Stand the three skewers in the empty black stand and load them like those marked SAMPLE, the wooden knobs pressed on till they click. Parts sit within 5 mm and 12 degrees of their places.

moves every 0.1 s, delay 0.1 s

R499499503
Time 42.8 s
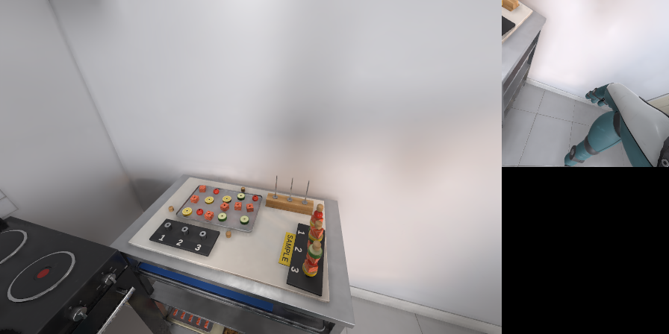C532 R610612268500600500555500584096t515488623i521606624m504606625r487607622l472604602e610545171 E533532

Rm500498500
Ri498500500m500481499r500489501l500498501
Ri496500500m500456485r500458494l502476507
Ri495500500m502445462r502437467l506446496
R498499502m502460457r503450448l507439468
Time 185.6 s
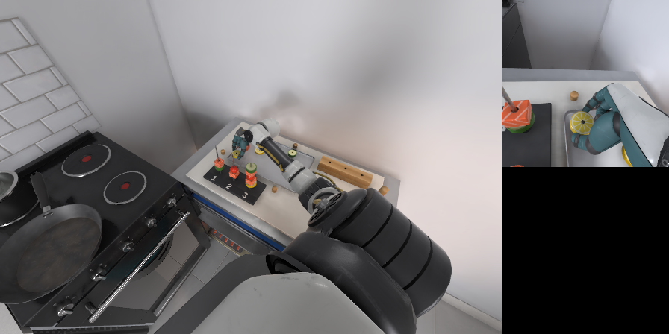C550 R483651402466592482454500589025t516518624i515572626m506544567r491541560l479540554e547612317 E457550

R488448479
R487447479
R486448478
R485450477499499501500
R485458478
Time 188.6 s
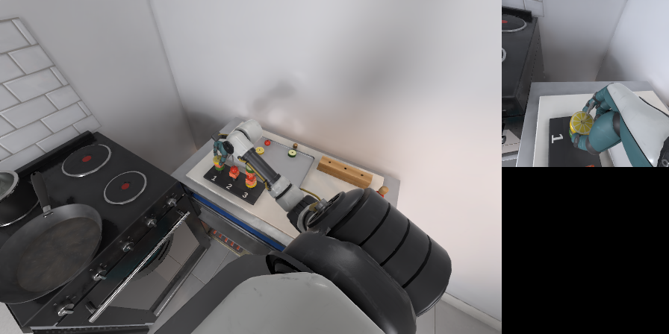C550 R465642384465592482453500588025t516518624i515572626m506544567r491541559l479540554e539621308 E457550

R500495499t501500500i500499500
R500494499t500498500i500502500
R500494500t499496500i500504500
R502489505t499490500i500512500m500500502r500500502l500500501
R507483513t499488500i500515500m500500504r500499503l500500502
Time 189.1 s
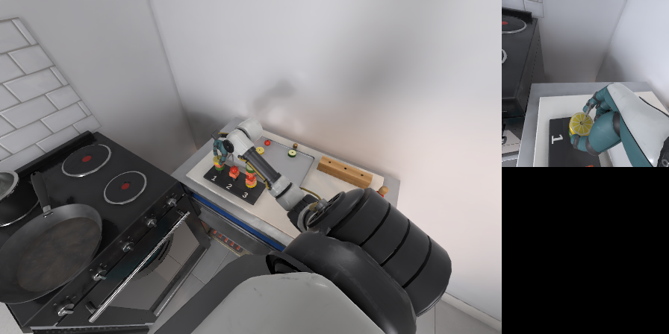C550 R465640384465592482453500588030t516515625i515576626m506544567r491541560l479540554e539620308 E457550

R520485522t500492500i500511500m500500505r500498503
R534493526500499500500i500504499m500500505r500499503l500500502
R549502525
R558507521l500500502
R563510517500499501500m500500501r500500502
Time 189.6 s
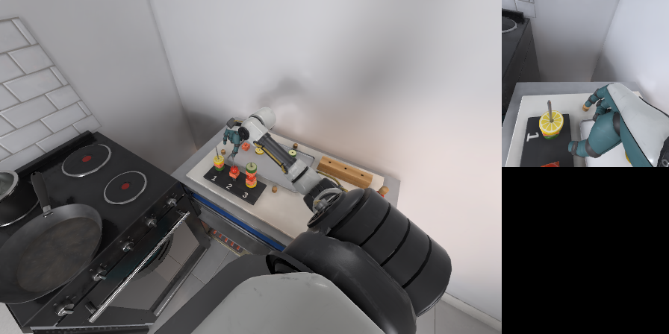C550 R480637394466592481453500588046t516505625i515588625m506543573r491539564l478540557e550612316 E457550

R563511516
R562512517t499500500r499501502l500499502
R561512517500499500500
R560513518l500499501
R561514518
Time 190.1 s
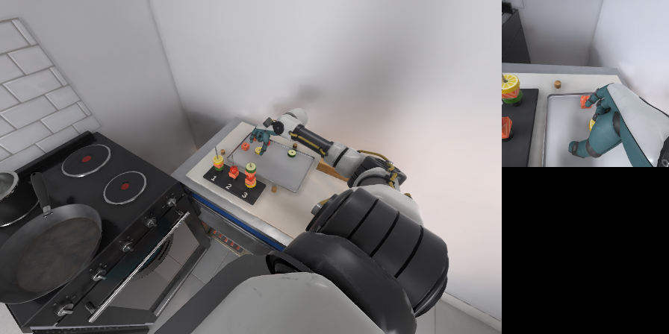C550 R508643402465592481451500587046t515505625i515588625m506543574r490540566l478539560e574593319 E457550

R561513517
R561512516l501500500
R562511513
R560509509500501500500
R551504503500502499500
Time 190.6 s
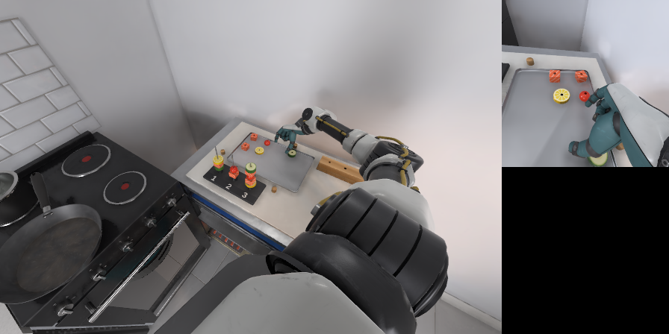C550 R538650410465592481451500587046t515505625i515588625m506543574r490540567l479539560e579583322 E457550

R538501499500503499500
R521498497
hold
R500498498
hold
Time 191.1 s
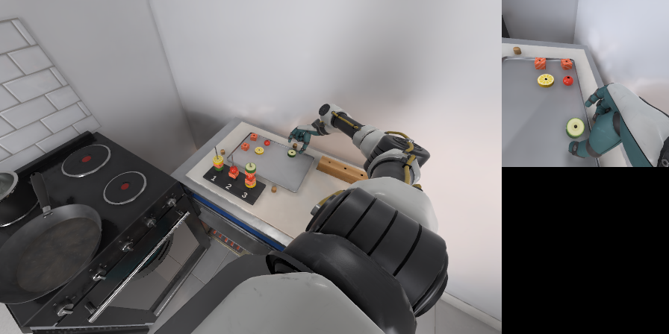C550 R551651411465592482454500589046t515505625i515588625m506543574r490540567l479539560e580579323 E457550

hold
R496505497t500503500i500494500
R494512496501500499500
R493518496t500503500i500494500
R495518497t500503500i500494500
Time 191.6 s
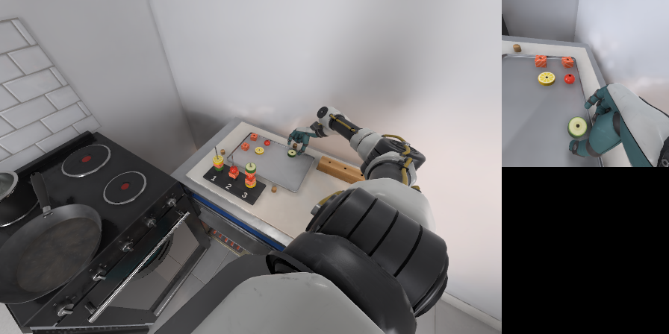C550 R550655410465592482454500589041t515507625i515583625m506543574r490540567l479539560e579581323 E457550

R497517497t500503500i500495500
R498513498t500503500i500495500
R499507498t500503500i500495500
Rt500504500i500496500
Rt500504500i500496500
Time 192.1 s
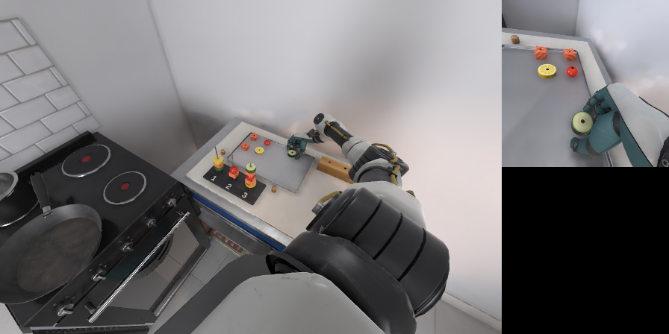C550 R549662410466592482454500589033t515511625i515575625m506543574r490540567l479539560e574588323 E457550

R499497498t500504500i500496500
Rt500505500i500496500
Rt500505500i500496500
Rt500505500i500496500
Rt500501500i500498500
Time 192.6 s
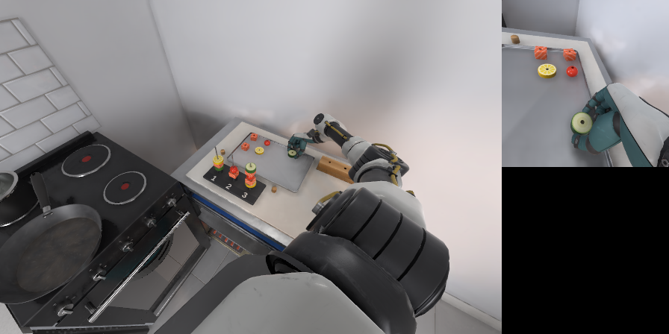C550 R549662410466592482454500589024t515517625i515570625m506543574r490540567l479539560e574588323 E457550

Rt500504499i500496499m500500499r500500499l500500499
Rt500506499i500495499m500500497r500500497l500500497
Rt500508499i500494499
Ri501494499m500500497r500500497l501500497
R498497497m500500497r500500497
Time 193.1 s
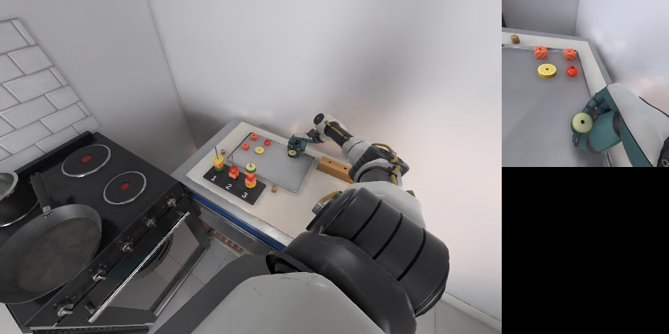C550 R549662410466592482454500589022t515519624i515569625m506543571r490540564l479539557e575588323 E457550

Rm500500497l500501498
Rm500500497r500501497l500501498
hold
hold
R498488499
